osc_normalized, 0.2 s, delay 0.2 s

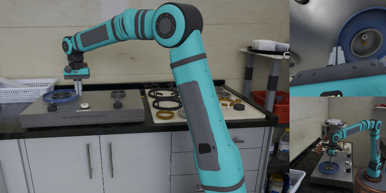R 607 516 96, 2 0 -100, 0 100 0, 3. Camera -461 302 402, 95 -9 -30, -10 -99 -2

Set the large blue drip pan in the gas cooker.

[0.001, -0.002, -0.017, 0.000, 0.000, 0.000, 1.00]
